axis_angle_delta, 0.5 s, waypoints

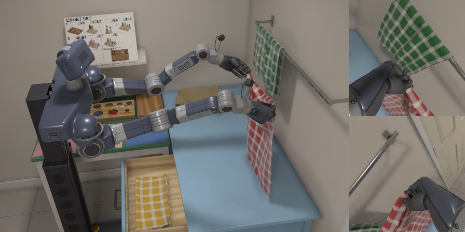R 830 -177 1295, 63 70 -33, 62 -71 -33, 0, tips 15 44 124, 21 53 126, 4 49 124, -12 47 122, -27 49 109. L 832 146 1295, 62 -71 -33, -63 -70 33, 0, tips 15 -44 124, 22 -50 126, 5 -48 126, -13 -47 121, -28 -49 109. Base. Camera 304 -1352 2117, 9 82 -57, 99 -14 -4

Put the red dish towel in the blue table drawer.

right position: -14.0 0.2 -13.8; rotation: 0.00 1.00 0.00 19.1; thumb: 0.5 3.5 -2.1; index: -0.2 -2.2 -1.1; middle: 0.1 -0.8 -0.5; ring: 0.0 0.1 0.0; little: 0.0 0.0 0.0
left position: -13.9 0.1 -13.8; rotation: 0.01 1.00 -0.01 19.1; thumb: 0.6 -3.5 -2.0; index: -0.4 2.3 -1.2; middle: 0.0 1.1 -0.6; ring: 0.0 0.0 0.0; little: 0.0 -0.1 0.0
base: 0.0 0.0 0.0
